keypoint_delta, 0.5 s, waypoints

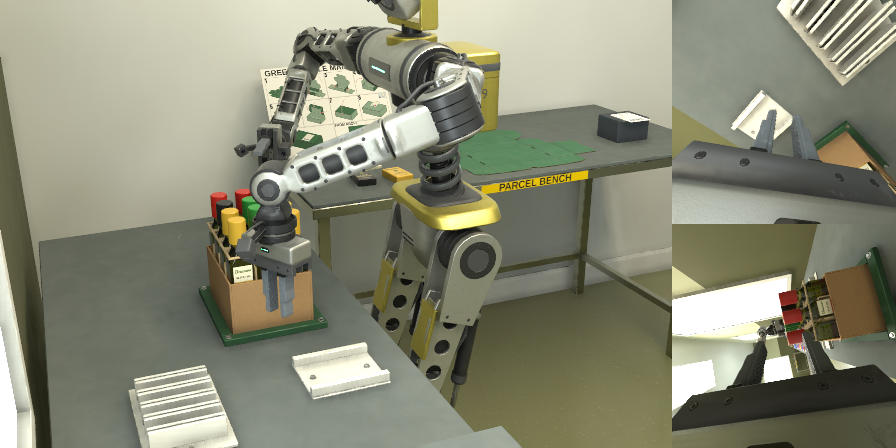R -184 522 1766, -18 8 -98, -2 100 8, 50. L -109 600 1223, 0 100 0, -76 0 65, 22. Base. Camera 1522, -1 35 94, 100 3 0

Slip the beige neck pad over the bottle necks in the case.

R499500501502499499501499499 L501500499500501502499501501 B500500500
